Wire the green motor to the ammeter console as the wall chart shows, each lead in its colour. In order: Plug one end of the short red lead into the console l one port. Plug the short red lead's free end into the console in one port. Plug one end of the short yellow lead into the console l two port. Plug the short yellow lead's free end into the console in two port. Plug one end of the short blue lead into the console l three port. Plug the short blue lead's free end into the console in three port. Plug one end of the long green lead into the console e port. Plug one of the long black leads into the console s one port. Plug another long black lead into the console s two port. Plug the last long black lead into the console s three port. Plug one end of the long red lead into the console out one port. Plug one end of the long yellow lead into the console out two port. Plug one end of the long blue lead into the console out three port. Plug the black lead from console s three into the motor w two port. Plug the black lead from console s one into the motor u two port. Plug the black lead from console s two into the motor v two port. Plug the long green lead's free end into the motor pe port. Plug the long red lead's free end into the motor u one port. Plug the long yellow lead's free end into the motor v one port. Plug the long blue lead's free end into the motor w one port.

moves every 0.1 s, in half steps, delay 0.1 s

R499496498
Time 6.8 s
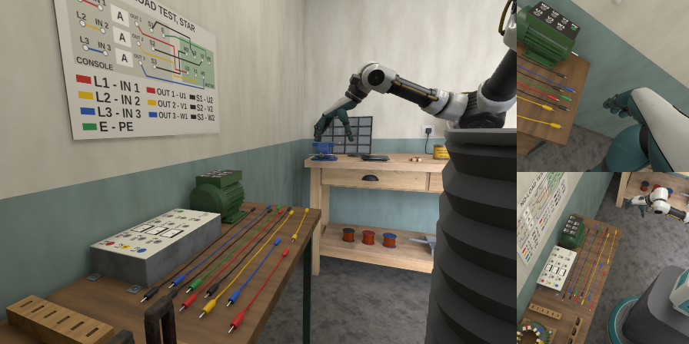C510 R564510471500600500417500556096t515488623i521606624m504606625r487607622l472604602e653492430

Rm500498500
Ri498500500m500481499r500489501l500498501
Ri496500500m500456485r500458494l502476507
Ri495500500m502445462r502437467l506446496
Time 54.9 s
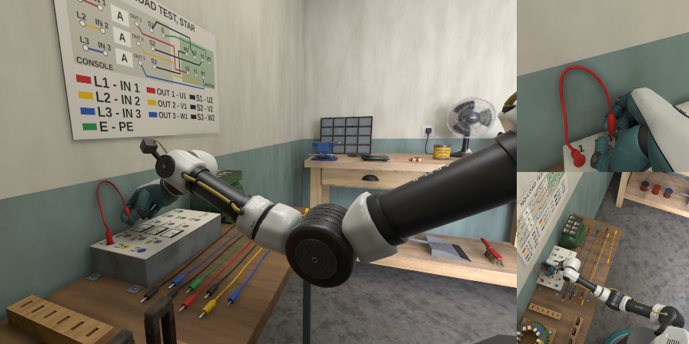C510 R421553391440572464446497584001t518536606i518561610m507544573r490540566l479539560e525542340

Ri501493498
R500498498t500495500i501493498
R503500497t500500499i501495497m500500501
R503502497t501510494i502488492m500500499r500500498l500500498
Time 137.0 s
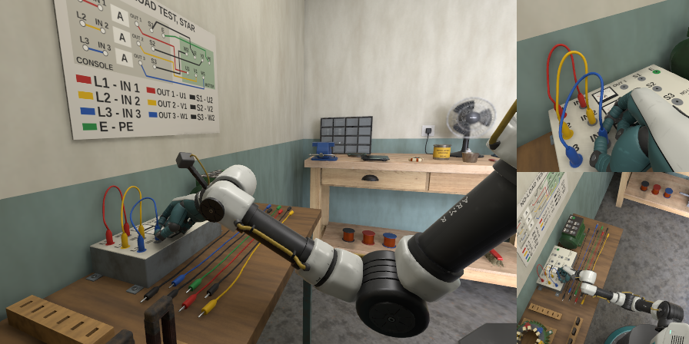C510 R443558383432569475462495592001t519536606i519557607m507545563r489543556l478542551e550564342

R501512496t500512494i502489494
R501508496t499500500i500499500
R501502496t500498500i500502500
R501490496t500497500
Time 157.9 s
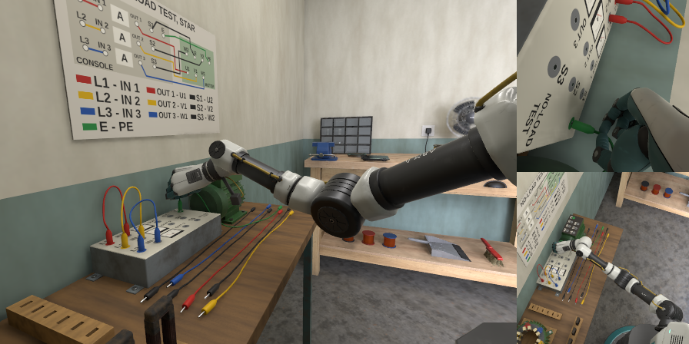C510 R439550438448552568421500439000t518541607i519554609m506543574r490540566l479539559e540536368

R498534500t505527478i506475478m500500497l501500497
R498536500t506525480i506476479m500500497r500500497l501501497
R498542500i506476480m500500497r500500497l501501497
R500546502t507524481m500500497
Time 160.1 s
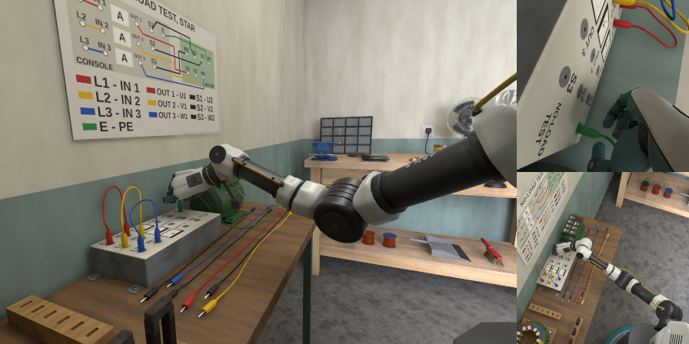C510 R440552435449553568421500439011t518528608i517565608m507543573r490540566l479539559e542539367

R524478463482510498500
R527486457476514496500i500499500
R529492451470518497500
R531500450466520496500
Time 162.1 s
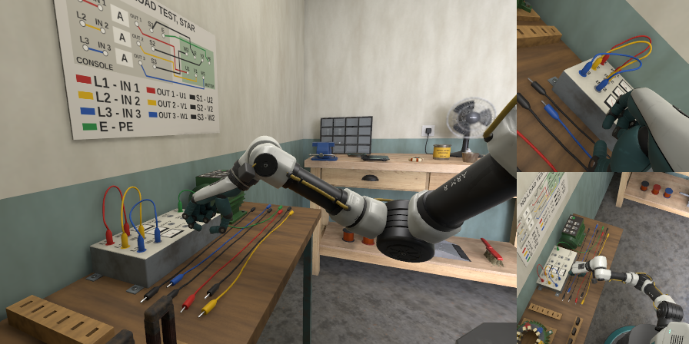C510 R470558386484599498402484514008t518531606i518563608m507544574r490540566l479539560e572550369

R529520448466520496500
R529520449466520496500
R529520451468518496500
R524516461472514497500
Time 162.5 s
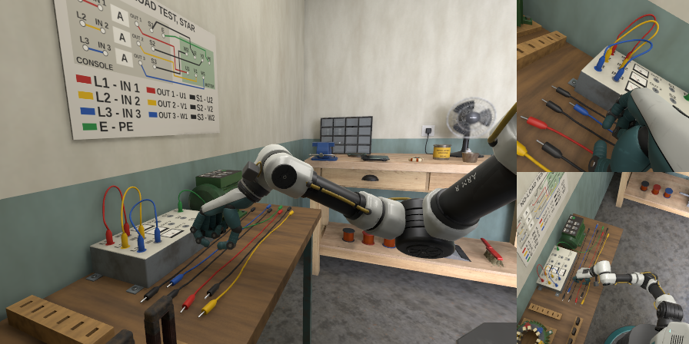C510 R477563374485596477405493531008t518531606i518563608m507544574r490540566l479539560e581550370

R518510469480510497500
R511504482488506499500
hold
hold
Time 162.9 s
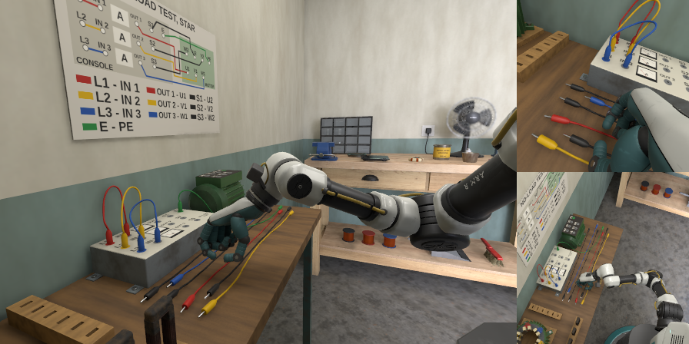C510 R480566368484592464408499539008t518531606i518563608m507544574r490540566l479539560e588548371

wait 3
R500498498
R498498500
R498498500
hold
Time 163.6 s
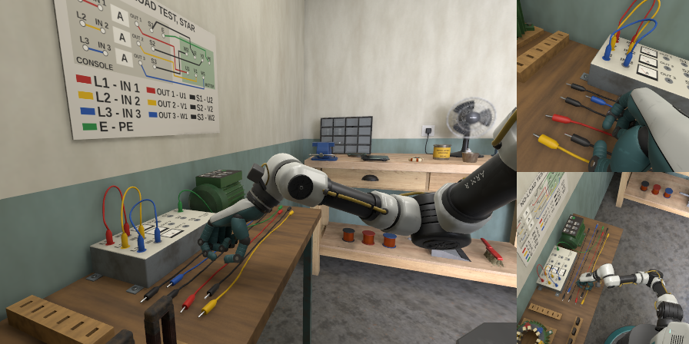C510 R480566368484592463408500539008t518531606i518563608m507544574r490540566l479539560e588547372

hold
R498504491500502500500
R498512485500504500500
R494524476500504500500
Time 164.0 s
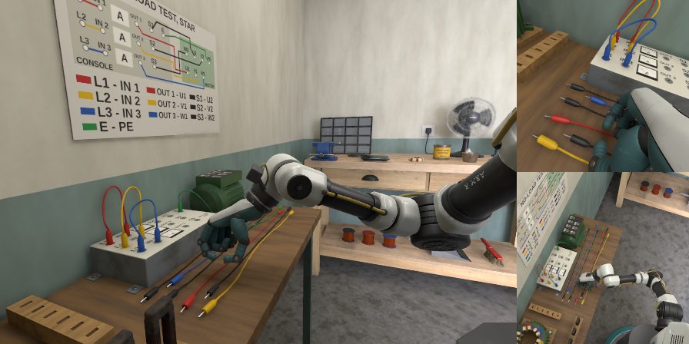C510 R480567368484592464408500539008t518531606i518563608m507544574r490540566l479539560e587549371

R493532471502504500500
R492534473502504499500
R497530481500504498500
R499526489
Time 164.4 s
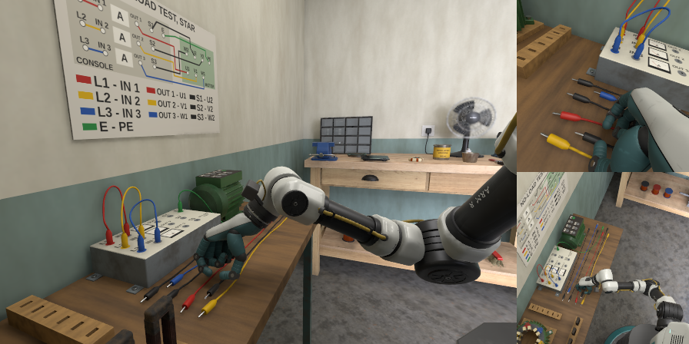C510 R478574363483592465409500542008t518531606i518563608m507544574r490540566l479539560e583561358

R501524496
R500518498
R500510498t500504500i501495500
hold
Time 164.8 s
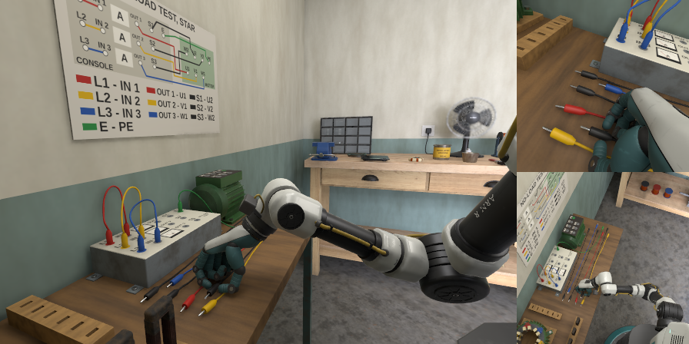C510 R478578362483592464410500543008t518530606i518563608m507544574r490540566l479539560e583562355

R500508498
Rt499503500i500495500
Ri500495500
Rt499503500
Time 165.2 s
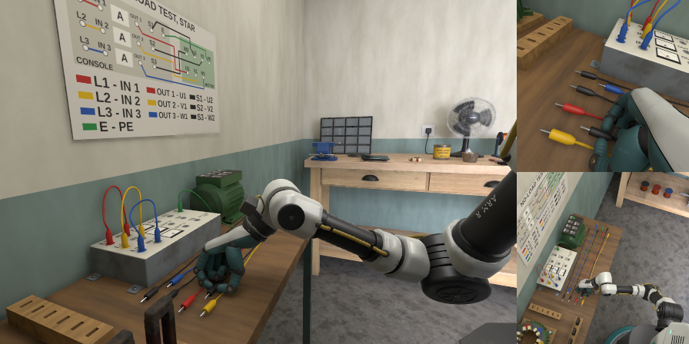C510 R478578362483592465410500543003t518533606i519559608m507544574r490540566l479539560e583563355

Rt499501499i500498499
Rt500505497i501494497m500500498r500501498l500501498
Rt500509496i502491495m500500497r500500497l501500497
R503504497t501514493i503486492m500500497l501500497
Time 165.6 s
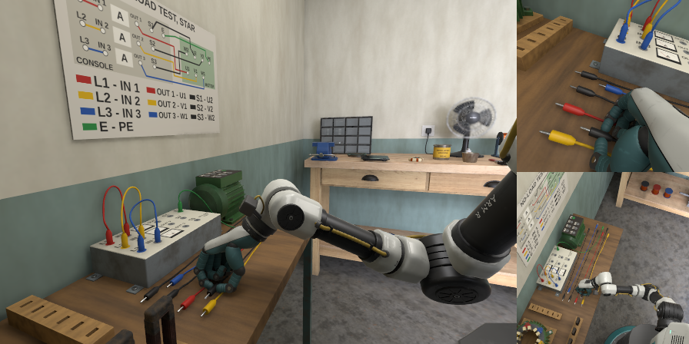C510 R478578362483592465410499543001t518534605i519557607m507544574r490540565l479539559e583563355

R503496497t502518491i504483490m500500497r500500497l501500497
R502484500502500500500t502518490m500500497r500500497
R497466505504498501500t502519489i504483489m500500497r500500497l500500498
R490452514510492500500t502518490i504484490m500500497r500500497l500500498
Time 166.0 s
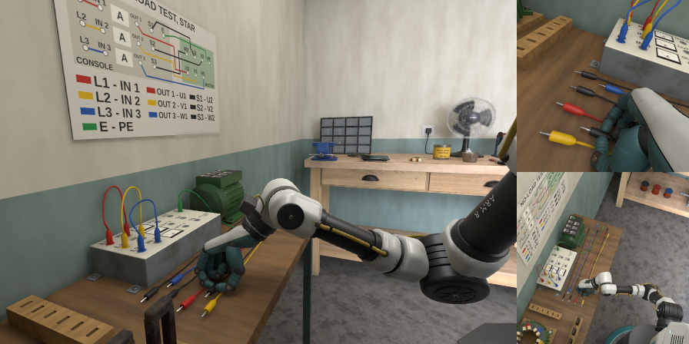C510 R478577362483592465410500543000t518536606i519556607m507544570r490540561l479539556e583562355

R479444528518486502500t501513493i503487493m500500497l500501498
R471444542526482502500t501509496i502491496m500500497r500501497l500501498
R465446549530478503500i502491495m500500497l500501498
R462450552532476504500m500500497l500501498
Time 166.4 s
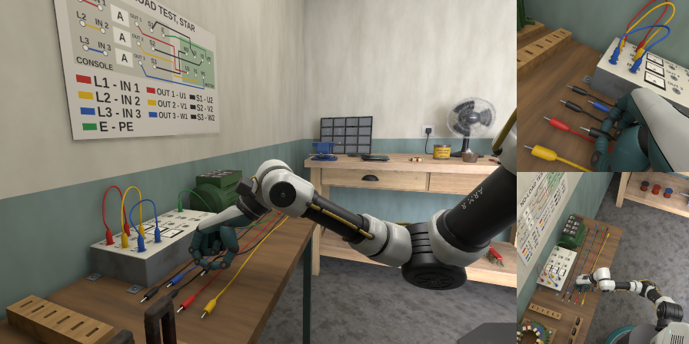C510 R474568368484595474406494535000t518536606i519556608m507544566r491540558l479540553e576559360

R462452552534476504500t501511494i502489493m500501498r499501499
R462456552534478504500t501513493i502487492l500501499
R465460551532478504500t502515491i503486491r499501499
R464464553532478504500t502517490i504484489r500502499
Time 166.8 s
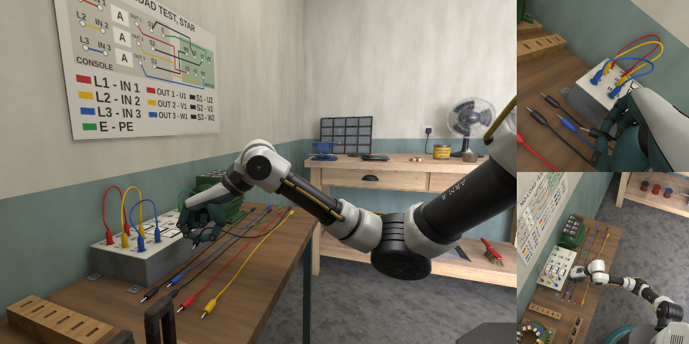C510 R466559380485599494402486516000t518536606i519556608m507545563r490541557l478541551e564555362

R464466553534478504500t502519488i504483488
R462470552534476504500i504482487
R462472552534476504500
R464476553534476504500
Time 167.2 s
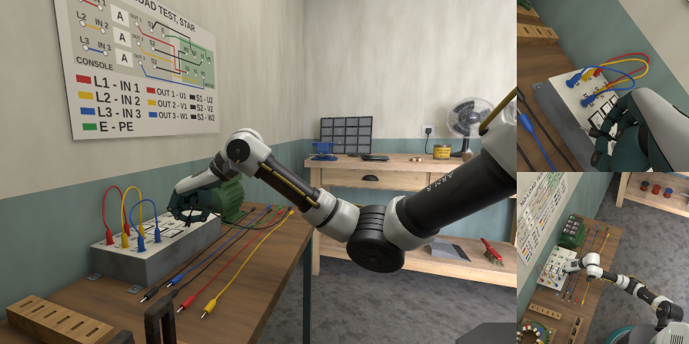C510 R458553393482597514402482497000t518536606i519556608m507545563r490543556l478542551e554551363

R464480553534478504500
R464484553534478504500
R462486552534476504500
R465490551534476504500
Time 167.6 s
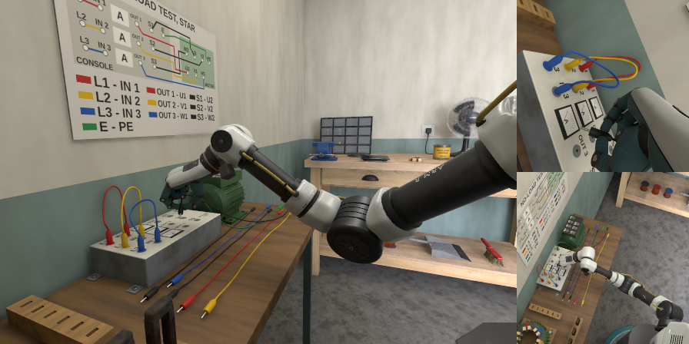C510 R450549405476591532404483476000t518536606i519556608m507545563r490543556l478542551e545546363

R465494551534476504500
R465498551534478504500
R464500553534478504500
R465504551534478504500
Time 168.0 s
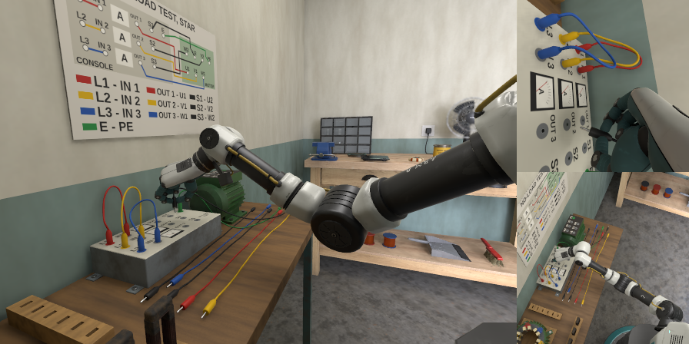C510 R442548417467581548410488457000t518536606i519556608m507545563r490543556l478542551e538540363

R467506550532478504500
R474506539528480503500
R481502528520486503500
R490500514512492501500t503517489i504483488
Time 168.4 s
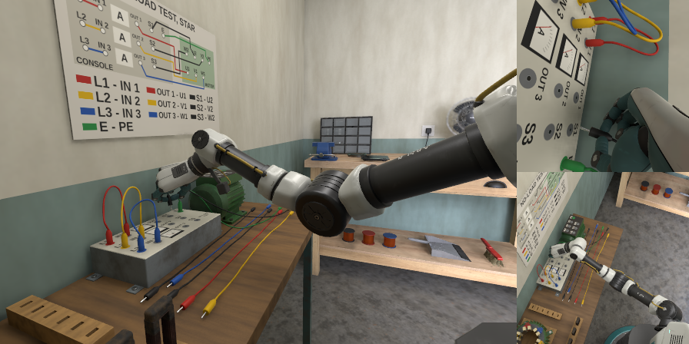C510 R435550428457569558418497443000t518536606i519556608m507545563r490543556l478542551e532533364

Rt502513493i503487492m500500499
Rt501509496i502491495r500501499l500501499
hold
hold
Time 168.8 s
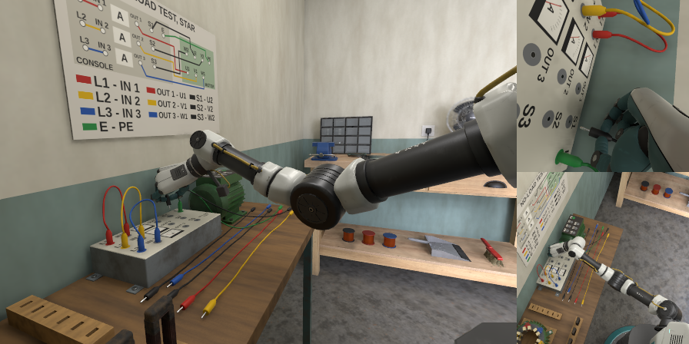C510 R433550430455566560420500440000t518536606i519556608m507545562r490543556l478542551e530531364

Rt501509495l500499501
hold
hold
hold
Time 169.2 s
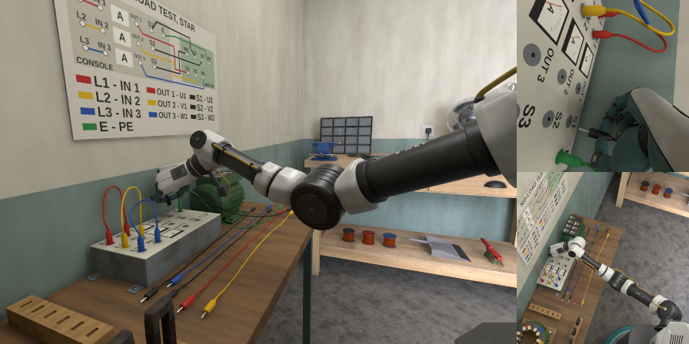C510 R433550430455566560420500440000t518535606i520556608m507545562r490544555l478542551e530531364

hold
R500500498496500501500
R499506498491498502500
R496508499489498501500
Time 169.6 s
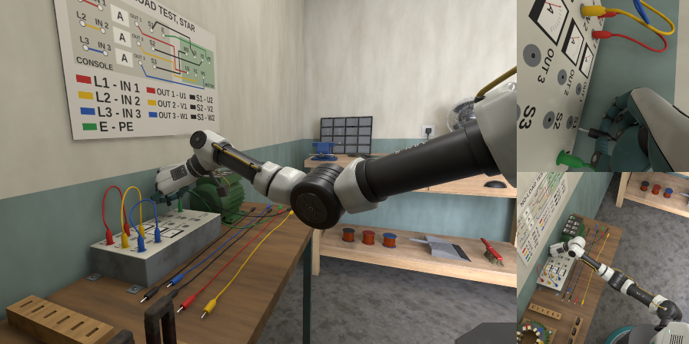C510 R433551430454567559420499440000t518535606i520556608m507545562r490544555l478542551e530530364

R498510500489498501500
R499508498
R503508497496500501500
R501508494
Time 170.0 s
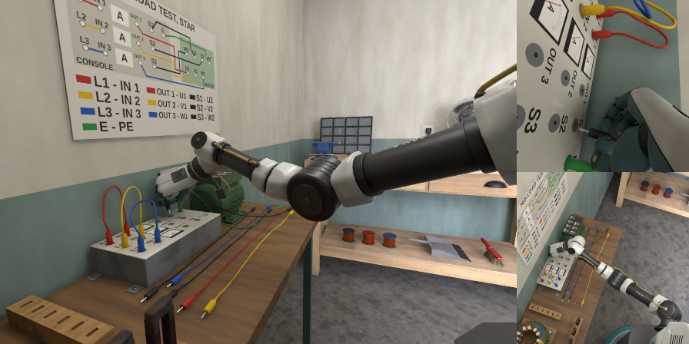C510 R432554430453570554421494439000t518535606i520556608m507545562r490544555l478542551e528527365

R503506497
R503502495
R506502493t503511494i501489494m500500501r500499501
R506502493t503513492i501488492l501500500
